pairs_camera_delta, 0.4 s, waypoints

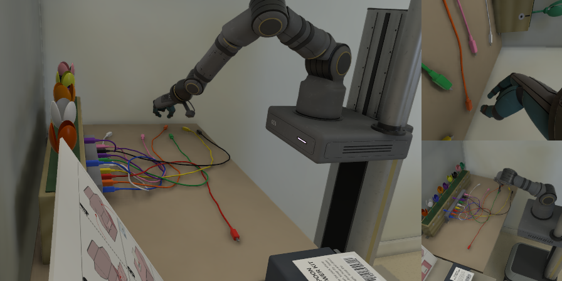R -160 -86 1280, -6 48 88, -100 -10 -1, 9, tips 13 23 104, 13 55 105, 5 36 62. Base. Camera 413, 10 -94 -33

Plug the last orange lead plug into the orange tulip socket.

position x=+1 y=+6 z=+19 rotation rx=-0.3 ry=+3.3 rz=+1.2 grip=-1 thumb thumb_x=+1 thumb_y=+1 thumb_z=+0 index index_x=+0 index_y=+0 index_z=+0 middle middle_x=+1 middle_y=+1 middle_z=+0 | base forward=+0 left=+0 turn_left=+0.0
